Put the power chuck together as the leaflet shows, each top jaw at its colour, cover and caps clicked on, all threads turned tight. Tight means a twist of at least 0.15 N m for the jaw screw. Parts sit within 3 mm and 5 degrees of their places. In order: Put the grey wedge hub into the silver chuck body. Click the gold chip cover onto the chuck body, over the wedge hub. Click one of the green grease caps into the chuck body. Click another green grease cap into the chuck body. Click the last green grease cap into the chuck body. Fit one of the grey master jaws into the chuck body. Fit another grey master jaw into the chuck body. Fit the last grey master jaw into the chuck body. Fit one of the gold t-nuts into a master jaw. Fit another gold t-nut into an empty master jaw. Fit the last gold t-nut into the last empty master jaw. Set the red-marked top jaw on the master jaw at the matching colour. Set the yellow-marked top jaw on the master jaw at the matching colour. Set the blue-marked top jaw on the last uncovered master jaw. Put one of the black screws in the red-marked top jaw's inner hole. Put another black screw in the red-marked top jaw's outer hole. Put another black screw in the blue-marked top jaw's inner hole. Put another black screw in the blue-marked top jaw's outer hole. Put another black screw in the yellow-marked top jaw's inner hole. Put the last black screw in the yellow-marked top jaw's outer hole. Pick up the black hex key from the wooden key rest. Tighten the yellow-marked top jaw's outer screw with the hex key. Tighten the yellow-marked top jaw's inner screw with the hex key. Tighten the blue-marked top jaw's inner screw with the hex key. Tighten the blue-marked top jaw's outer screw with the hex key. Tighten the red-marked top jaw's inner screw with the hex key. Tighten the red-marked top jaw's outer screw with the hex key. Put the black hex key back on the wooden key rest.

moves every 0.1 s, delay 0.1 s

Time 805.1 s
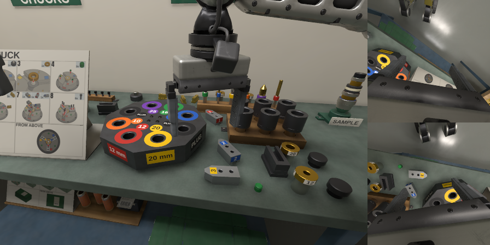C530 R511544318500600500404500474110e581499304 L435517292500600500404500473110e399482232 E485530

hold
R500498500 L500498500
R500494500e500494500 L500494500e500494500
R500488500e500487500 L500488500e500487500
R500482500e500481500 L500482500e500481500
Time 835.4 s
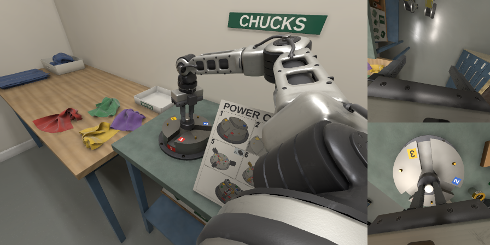C535 R504598392500600501588500548024e556526344 L410515238500600500440500420110e417480169 E447536

R499502500
R500502500e501505500
R500501500
hold
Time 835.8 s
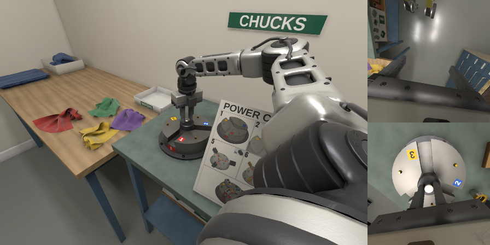C535 R504600392500600501588500548024e555527345 L410515238500600500440500420110e417480169 E447536

hold
hold
R500503499
R500509499
R500512500
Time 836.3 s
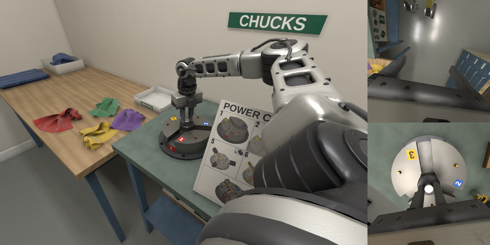C535 R504601392500600501588500548024e555527345 L410515238500600500440500420110e417480169 E447536

R500511500
R500508500e501507500
R500504500e501506500
R500501500e500501500
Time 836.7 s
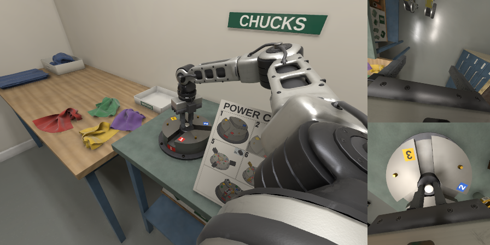C535 R503606392500600501588499548024e554530345 L410515238500600500440500420110e417480169 E447536

hold
hold
hold
R500498500
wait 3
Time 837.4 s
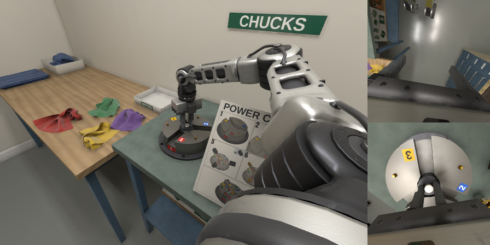C535 R504607392500600501588500548024e554530345 L410515238500600500440500420110e417480169 E447536

R500500500500500500511
hold
hold
hold
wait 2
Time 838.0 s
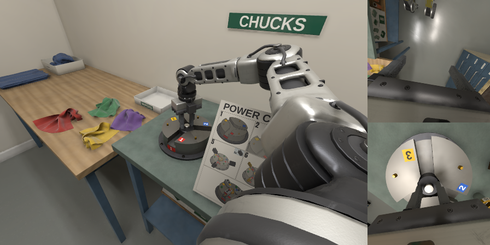C535 R503607392500600501588500548035e554530346 L410515238500600500440500420110e417480169 E447536

hold
R500501500
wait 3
R500492500
R502484501500500500526
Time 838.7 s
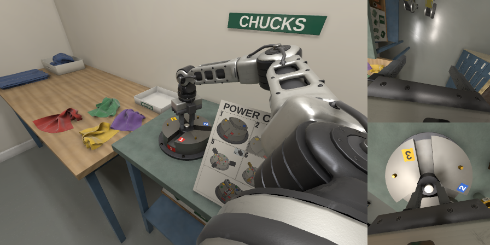C535 R504607392500600501588500548035e554530346 L410515238500600500440500420110e417480169 E447536

R507482509
R514485518500501500540
R520490526500501500526
R522494529500501500500
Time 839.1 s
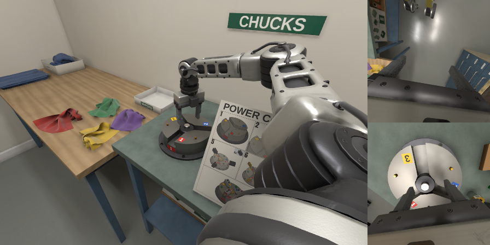C535 R507600396500600501588500548080e555529345 L410515238500600500440500420110e417480169 E447536

R518497523500501500500
R512498515
R506498508
R502499503
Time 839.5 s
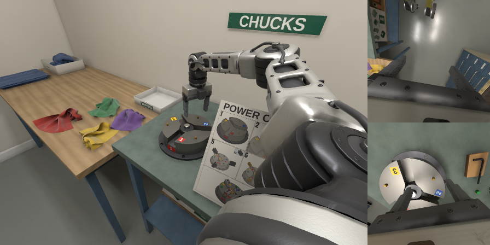C535 R514599406500600500588500547087e552530346 L410515238500600500440500420110e417480169 E447536

hold
hold
B496500503
B483500511
B467499520
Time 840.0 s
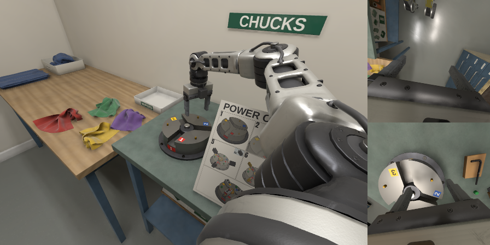C535 R515599407500600501588500547087e552530346 L410516238500600500440500420110e418480169 E447536

R501498498 B456499527
B454499529
R499500500 L500500500 B462499525
B477499515
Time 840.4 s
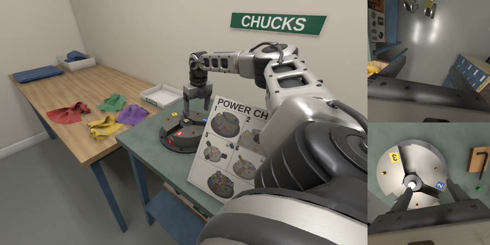C535 R514598407500600501588500547087e551530347 L410515238500600500440500420110e417480170 E447536

R500501502 B489500503
B486500490
B471501480
B458501473
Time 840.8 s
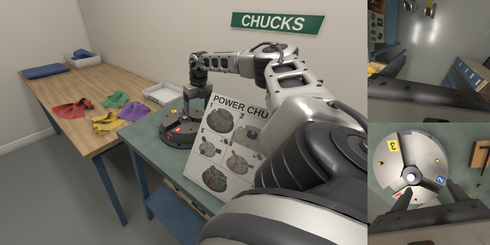C535 R515599407500600501588500547087e553530346 L410516238500600500440500420110e418480169 E447536

R505498497 B454501472
L501500500 B460501476
R497501501 B474501484
L497501501
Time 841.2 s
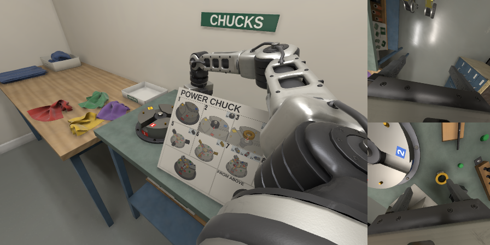C535 R515598407500600501588500547087e552530346 L410515238500600500440500420110e417480169 E447536

hold
hold
hold
hold
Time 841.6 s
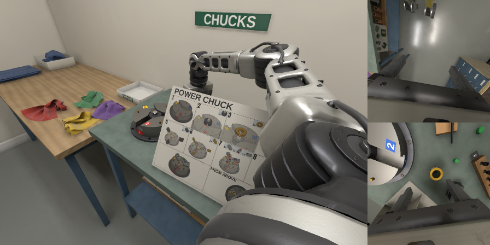C535 R515598406500600501588500547087e553530346 L410516238500600500440500420110e418480169 E447536

R500500500
hold
hold
hold
